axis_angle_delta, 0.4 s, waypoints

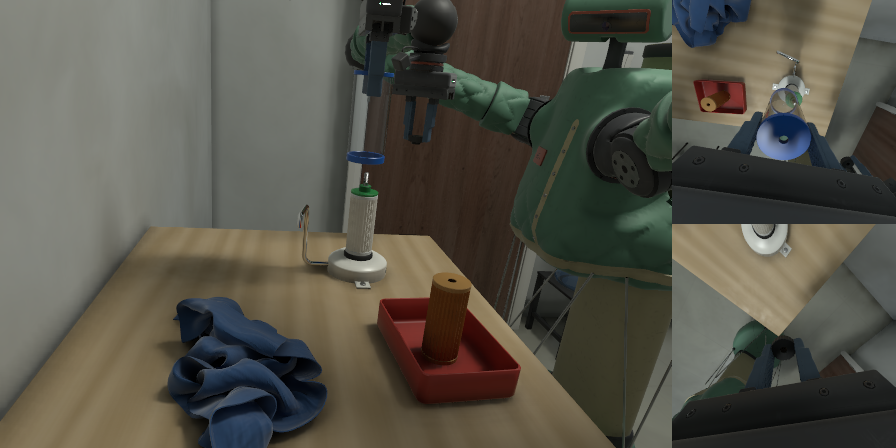R 517 158 226, 0 0 -100, 84 -55 0, 29. L 642 358 316, 0 0 -100, -1 -100 0, 59. Base. Camera 728 1070 339, -7 -94 -32, -100 4 8

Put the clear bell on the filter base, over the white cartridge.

right position: 0.0 0.1 0.0; gripper: 0.1
left position: -0.7 -2.8 -1.4; rotation: -1.00 0.02 0.00 0.3; gripper: 4.9
